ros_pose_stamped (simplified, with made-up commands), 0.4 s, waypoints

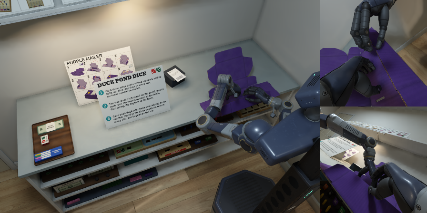R 464 -69 78, 66 48 -58, 47 34 82, 21, tips 15 31 123, 21 67 126, 4 67 125, -13 68 121, -27 70 109. L 533 -21 19, 11 4 -99, -4 100 4, 50, tips 15 -14 124, 21 -79 125, 4 -79 126, -13 -80 121, -28 -82 109. Base. Camera -342 815 1290, 60 -22 -77, -36 -93 -1
right_pose: {position: {x: 0.4640, y: -0.0692, z: 0.0780}, orientation: {x: 0.402, y: 0.792, z: 0.410, w: 0.208}}
right_gripper: {position: 0.0213}
right_thumb: {thumb_x: 0.0146, thumb_y: 0.0309, thumb_z: 0.1234}
right_index: {index_x: 0.0209, index_y: 0.0672, index_z: 0.1255}
right_middle: {middle_x: 0.0043, middle_y: 0.0670, middle_z: 0.1255}
right_ring: {ring_x: -0.0128, ring_y: 0.0676, ring_z: 0.1214}
right_little: {little_x: -0.0274, little_y: 0.0699, little_z: 0.1091}
left_pose: {position: {x: 0.5335, y: -0.0214, z: 0.0191}, orientation: {x: -0.019, y: 0.998, z: 0.019, w: 0.053}}
left_gripper: {position: 0.0505}
left_thumb: {thumb_x: 0.0148, thumb_y: -0.0139, thumb_z: 0.1239}
left_index: {index_x: 0.0208, index_y: -0.0794, index_z: 0.1250}
left_middle: {middle_x: 0.0042, middle_y: -0.0795, middle_z: 0.1256}
left_ring: {ring_x: -0.0125, ring_y: -0.0802, ring_z: 0.1212}
left_little: {little_x: -0.0281, little_y: -0.0820, little_z: 0.1092}
base: {forward: 0.0000, left: 0.0000, turn_left: 0.000}

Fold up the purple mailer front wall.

right_pose: {position: {x: 0.4793, y: -0.0687, z: 0.0680}, orientation: {x: 0.402, y: 0.792, z: 0.410, w: 0.209}}
right_gripper: {position: 0.0217}
right_thumb: {thumb_x: 0.0135, thumb_y: 0.0300, thumb_z: 0.1238}
right_index: {index_x: 0.0208, index_y: 0.0669, index_z: 0.1257}
right_middle: {middle_x: 0.0043, middle_y: 0.0672, middle_z: 0.1256}
right_little: {little_x: -0.0274, little_y: 0.0698, little_z: 0.1091}
left_pose: {position: {x: 0.5325, y: -0.0210, z: 0.0091}, orientation: {x: -0.018, y: 0.998, z: 0.034, w: 0.051}}
left_gripper: {position: 0.0534}
left_thumb: {thumb_x: 0.0139, thumb_y: -0.0130, thumb_z: 0.1236}
left_index: {index_x: 0.0221, index_y: -0.0854, index_z: 0.1265}
left_middle: {middle_x: 0.0042, middle_y: -0.0796, middle_z: 0.1256}
left_little: {little_x: -0.0280, little_y: -0.0812, little_z: 0.1097}
base: {forward: -0.0003, left: -0.0001, turn_left: 0.000}
